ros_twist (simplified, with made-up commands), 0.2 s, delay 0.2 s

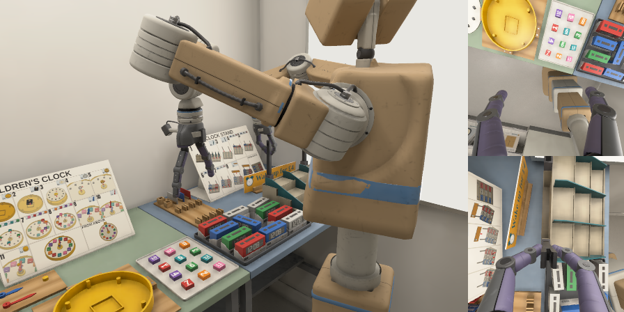R 451 -480 231, -11 -32 -94, -95 31 1, 9, tips 0 -12 145, 0 14 146. L 368 180 338, 0 0 -100, 0 -100 0, 126, tips 0 75 146, 0 -74 147. Base. Camera -103 826 636, 46 -84 -29, -88 -48 -3

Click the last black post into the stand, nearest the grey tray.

right_twist: {linear: {x: 0.004, y: 0.001, z: -0.020}, angular: {x: 0.00, y: 0.00, z: 0.00}}
right_gripper: {position: 0.000}
right_thumb: {thumb_x: 0.000, thumb_y: 0.000, thumb_z: 0.000}
right_index: {index_x: 0.000, index_y: 0.000, index_z: 0.000}
left_twist: {linear: {x: 0.000, y: 0.000, z: 0.000}, angular: {x: 0.00, y: 0.00, z: 0.00}}
left_gripper: {position: 0.126}
left_thumb: {thumb_x: 0.000, thumb_y: 0.000, thumb_z: 0.000}
left_index: {index_x: 0.000, index_y: 0.000, index_z: 0.000}
cmd_vel: {linear: {x: 0.000, y: 0.000}, angular: {z: 0.00}}
